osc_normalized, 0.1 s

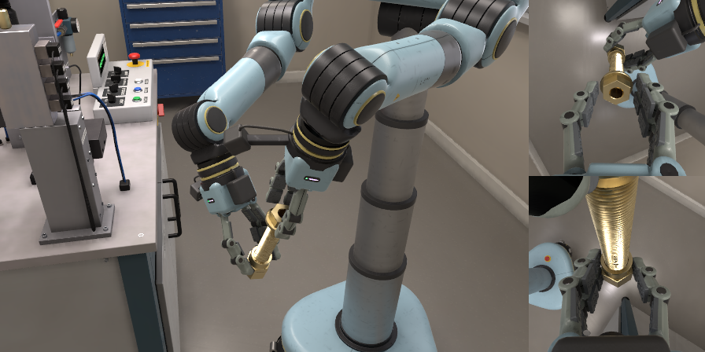R 570 -19 965, 10 51 -85, 98 -19 -1, 36. L 582 32 1085, -11 -37 -92, -80 -52 30, 45. Camera 1023 301 1471, -70 -48 -53, -56 83 0

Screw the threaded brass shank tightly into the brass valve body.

[0.000, 0.000, 0.000, 0.000, 0.000, 0.000, 1.00, 0.000, 0.000, 0.000, 0.000, 0.000, 0.000, 0.90]
